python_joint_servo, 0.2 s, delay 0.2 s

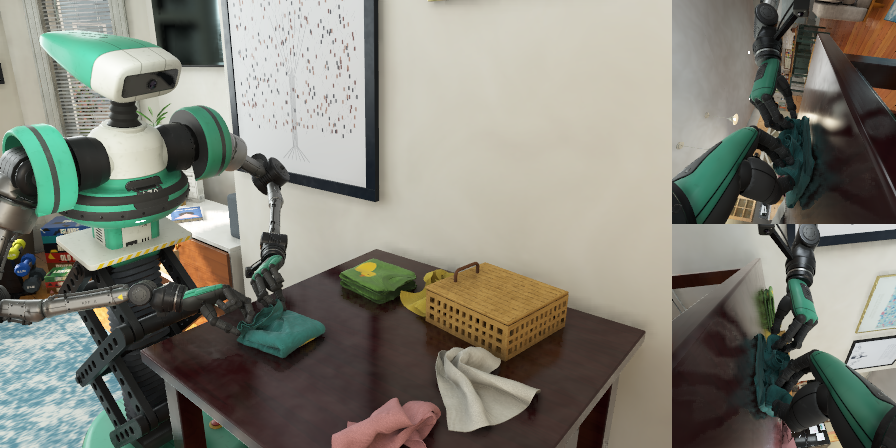R joints 3 34 -43 124 1 -19 -27, 418 17 779, 78 18 -60, 10 91 39, 16, tips 15 32 124, 24 64 125, 6 64 125, -10 41 61, -21 40 55. L joints -13 61 -23 128 49 1 -57, 413 132 778, 78 -17 -61, -11 91 -39, 11, tips 15 -34 124, 25 -60 126, 6 -61 125, -10 -40 61, -22 -40 55. Torso joints 204. Camera 1264 -603 1352, -63 71 -32, 75 66 -3
right.servo_j([0.060, 0.600, -0.746, 2.164, 0.025, -0.335, -0.477])
right.gripper.move(0.016)
right.move_thumb(0.015, 0.032, 0.124)
right.move_index(0.024, 0.064, 0.125)
right.move_middle(0.006, 0.064, 0.125)
right.move_ring(-0.010, 0.041, 0.061)
right.move_little(-0.021, 0.040, 0.055)
left.servo_j([-0.228, 1.066, -0.393, 2.227, 0.861, 0.015, -0.992])
left.gripper.move(0.011)
left.move_thumb(0.015, -0.034, 0.124)
left.move_index(0.025, -0.060, 0.126)
left.move_middle(0.006, -0.061, 0.125)
left.move_ring(-0.010, -0.040, 0.061)
left.move_little(-0.022, -0.040, 0.055)
torso.move(0.204)

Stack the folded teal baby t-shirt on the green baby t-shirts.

right.servo_j([0.051, 0.606, -0.742, 2.170, 0.023, -0.331, -0.476])
right.gripper.move(0.029)
right.move_thumb(0.015, 0.025, 0.125)
right.move_index(0.024, 0.068, 0.126)
right.move_middle(0.006, 0.069, 0.126)
right.move_ring(-0.010, 0.040, 0.066)
right.move_little(-0.021, 0.039, 0.060)
left.servo_j([-0.248, 1.075, -0.380, 2.233, 0.860, 0.024, -0.991])
left.gripper.move(0.026)
left.move_thumb(0.015, -0.026, 0.124)
left.move_index(0.024, -0.067, 0.125)
left.move_middle(0.006, -0.067, 0.125)
left.move_ring(-0.010, -0.041, 0.064)
left.move_little(-0.021, -0.039, 0.058)
